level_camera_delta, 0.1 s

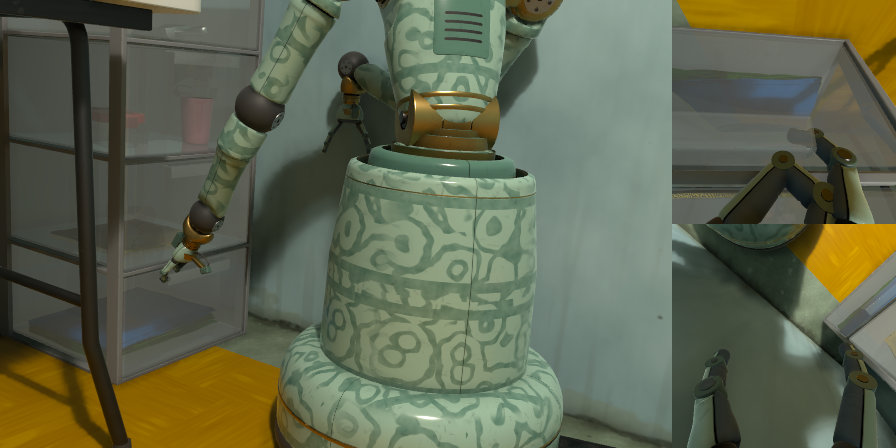R 37 159 1521, 0 100 0, -98 0 -21, 83, tips 0 -49 96, 0 49 97. L -304 436 1378, -45 86 25, -53 -3 -84, 0, tips 0 8 88, 0 9 33. Camera 627, 2 21 98, 100 -8 0

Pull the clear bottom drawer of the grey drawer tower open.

R500500500500500500500 L508500494500500500500t500497500i500488486
